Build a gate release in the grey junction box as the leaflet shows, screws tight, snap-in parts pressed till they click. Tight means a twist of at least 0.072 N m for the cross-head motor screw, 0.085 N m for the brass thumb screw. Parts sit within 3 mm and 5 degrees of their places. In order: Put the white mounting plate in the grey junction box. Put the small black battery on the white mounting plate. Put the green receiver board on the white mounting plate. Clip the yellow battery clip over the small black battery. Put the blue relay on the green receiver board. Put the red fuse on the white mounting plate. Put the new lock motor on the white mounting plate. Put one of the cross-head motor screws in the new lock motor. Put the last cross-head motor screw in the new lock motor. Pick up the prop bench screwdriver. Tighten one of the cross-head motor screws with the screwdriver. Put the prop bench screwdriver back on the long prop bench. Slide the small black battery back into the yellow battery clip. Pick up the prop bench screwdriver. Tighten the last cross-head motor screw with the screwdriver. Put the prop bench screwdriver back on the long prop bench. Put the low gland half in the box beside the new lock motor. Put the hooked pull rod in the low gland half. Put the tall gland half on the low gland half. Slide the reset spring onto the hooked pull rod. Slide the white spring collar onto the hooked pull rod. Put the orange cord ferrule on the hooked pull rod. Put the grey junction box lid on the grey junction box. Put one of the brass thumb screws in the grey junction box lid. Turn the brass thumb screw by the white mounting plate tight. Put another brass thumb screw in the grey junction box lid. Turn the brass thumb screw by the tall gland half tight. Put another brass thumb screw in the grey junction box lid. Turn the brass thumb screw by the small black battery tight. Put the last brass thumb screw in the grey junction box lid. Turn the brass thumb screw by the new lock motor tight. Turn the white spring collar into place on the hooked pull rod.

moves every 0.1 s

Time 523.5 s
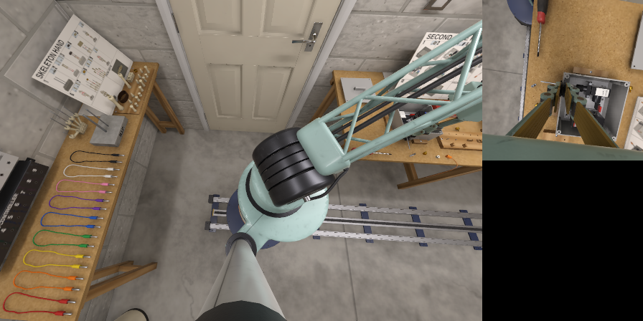C568 R708681360491600501506500600012e650504333 E455569

R500515500
R500512500
R500506500
hold
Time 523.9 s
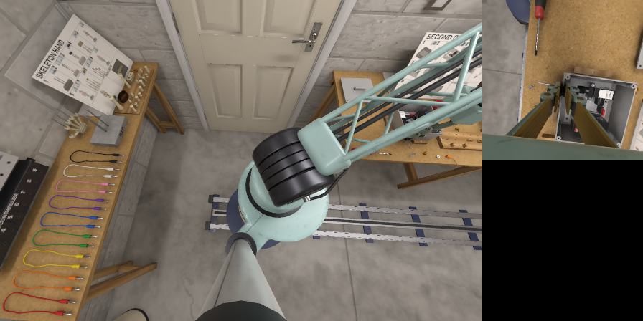C568 R708687360491600501506500600012e652506334 E455569

hold
R500507500
R500510500
hold
